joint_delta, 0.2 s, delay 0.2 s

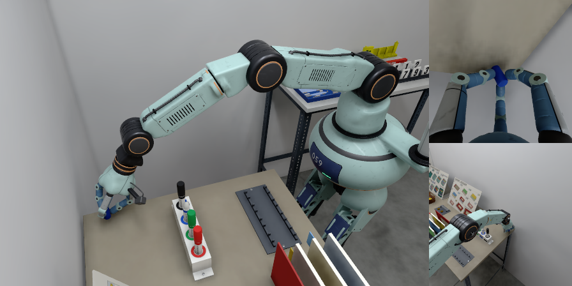R joints 6 62 50 1 34 0, 777 -78 32, 46 -4 -89, 88 -9 47, 21, tips 0 -19 144, 15 9 144, -16 9 144. Torso joints 291. Base. Camera 772 593 759, -34 -70 -63, -90 44 0

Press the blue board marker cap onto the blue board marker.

R500500500500499500479t500520490i476486485m524486486 B500500500
